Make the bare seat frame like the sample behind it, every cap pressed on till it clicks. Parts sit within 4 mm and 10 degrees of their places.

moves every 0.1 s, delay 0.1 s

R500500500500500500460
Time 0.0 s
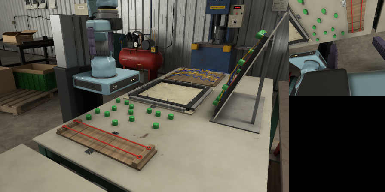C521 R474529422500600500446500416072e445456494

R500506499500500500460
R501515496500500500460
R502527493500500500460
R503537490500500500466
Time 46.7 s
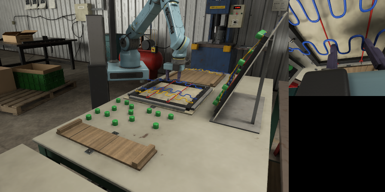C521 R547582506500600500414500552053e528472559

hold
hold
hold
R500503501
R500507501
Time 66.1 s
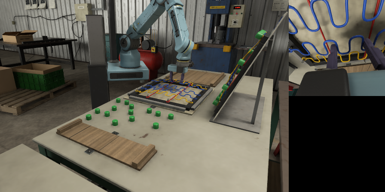C521 R554588517498600501414497552053e535474564

R500506500
hold
hold
hold
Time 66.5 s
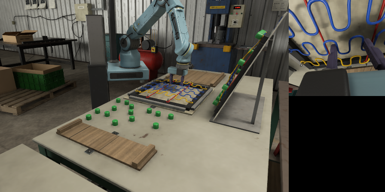C521 R554590517498600501414497552053e536475562

R500499500500500500510
R500499500500500500507
hold
hold
R501497500
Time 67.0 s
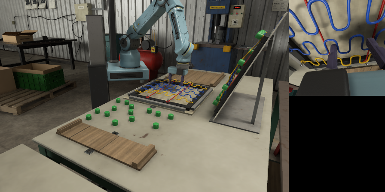C521 R554590517498600501414497552060e536475563

R501490499
R501486499
R501487500
R501491500
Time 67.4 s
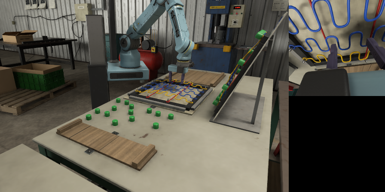C521 R554586517498600501414497552060e535473564

hold
hold
hold
hold
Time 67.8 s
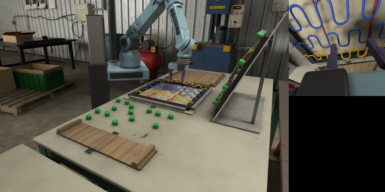C521 R554584517498600501414497552060e534472565

B499499501
B495494508
B486484522
B476473538
B468464550
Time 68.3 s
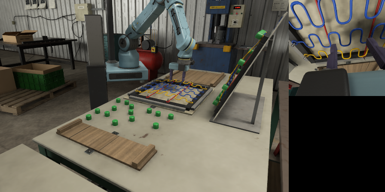C521 R556584516498600501412497548060e533472564

B462460558
B458460561
B458463560
B462470552
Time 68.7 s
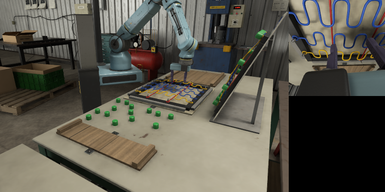C521 R557584514498600501405497532060e528472557

B469478541
B479486528
B490494513
hold
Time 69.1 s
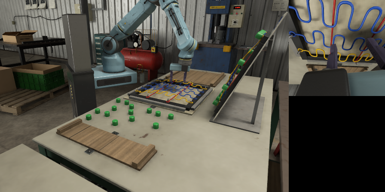C521 R557584513498600501402497521060e522472553

hold
hold
hold
hold
R491500495500502500472
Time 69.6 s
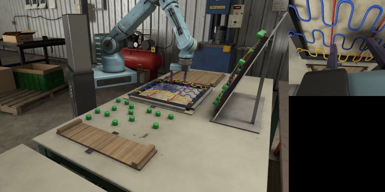C521 R557584514497600501402497521060e522472553

R481500488500505500500
R469500480500506499500
R460500474500506499500
R456499472500506500500
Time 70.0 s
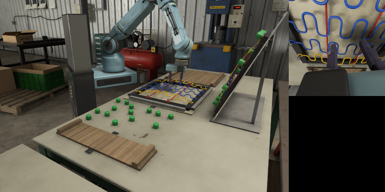C521 R549584509498600501404498526040e518470549

R456500472499506500500
R456500472499506500500
R455500471500506500500
R455500471500506500500
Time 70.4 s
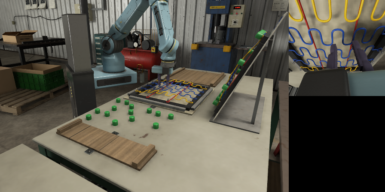C521 R529584498499600500406499535032e509467540

R456500472500506500500
R456500472500506500500
R456500472499505499500
R455500472499506499500
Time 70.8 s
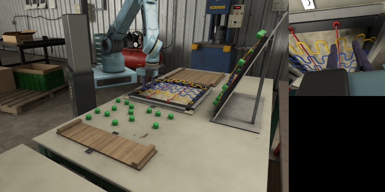C521 R509584486499600500410499543032e499466530

R457501473500506500500
R463505476500506500500
R469508480500505500500
R481511488500503500500e488508484
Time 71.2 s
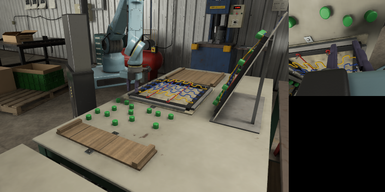C521 R490585475500600500414500551032e489467521

R490512494e493507487
R497507498e498504494
Re500501499
R500500500
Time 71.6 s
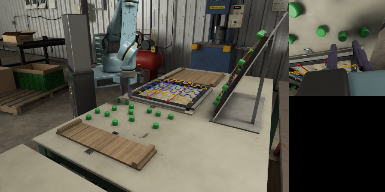C521 R484589471500600500415500553032e485470516

hold
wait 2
R501500501
hold
R500500501
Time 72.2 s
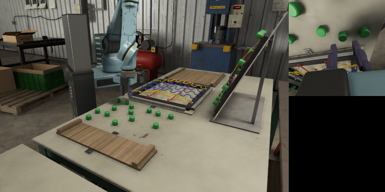C521 R485589471500600500415500553032e485470516

hold
hold
hold
R500507500
R500514500
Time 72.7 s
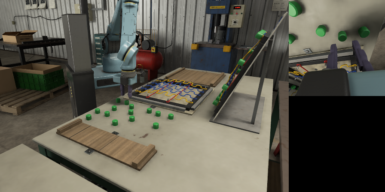C521 R484589472500600500415500553032e485470516

R500518500
R500516501
R499513501
R499508501
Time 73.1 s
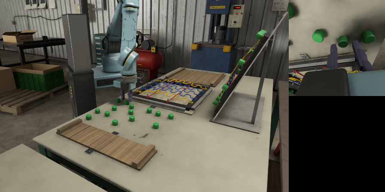C521 R485596472500600500415500553032e486474512

R499504500
R500501500
hold
hold
R500500500500500500468
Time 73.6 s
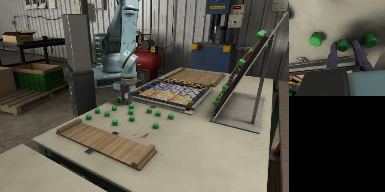C521 R484598472500600500415500553032e486476510

hold
hold
hold
hold
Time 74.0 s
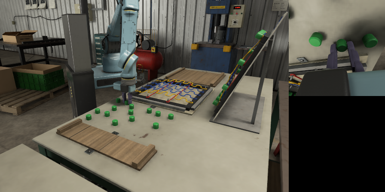C521 R484599472500600500415500553021e486476510

hold
R500495500
R500486500
R502476505
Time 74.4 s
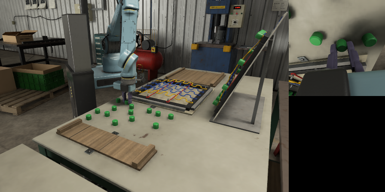C521 R484597472500600500415500553021e486475511

R504468513
R507470523
R510480533
R513490540
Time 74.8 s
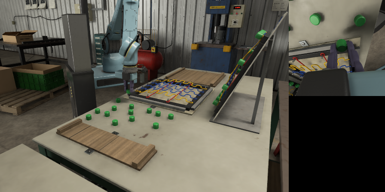C521 R487585479500600500415500553021e486466521

R514497543
R513501541
R510503534
R507504525
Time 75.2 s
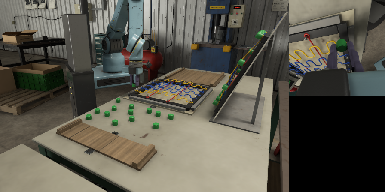C521 R493584497500600500415500553021e489460532

R505506516
R503506508
hold
hold
